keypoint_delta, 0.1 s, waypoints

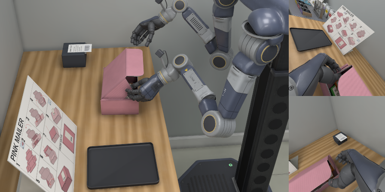R -12 875 1532, -38 68 -63, -73 20 65, 66, tips 15 6 125, 21 88 125, 4 86 126, -12 86 122, -27 91 109. L -52 955 1290, -77 46 44, 35 -27 90, 3, tips 15 -37 125, 21 -54 125, 4 -56 125, -13 -50 122, -27 -51 109. Base. Camera 1080, 0 61 79, 100 -1 0

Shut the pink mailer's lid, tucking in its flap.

R452466472574522518544526491t500498500i500501500m500503499r499504500l500501500 L499501499499500497502498505t502491497i500501500m500505497r500500500l500499500 B500500500
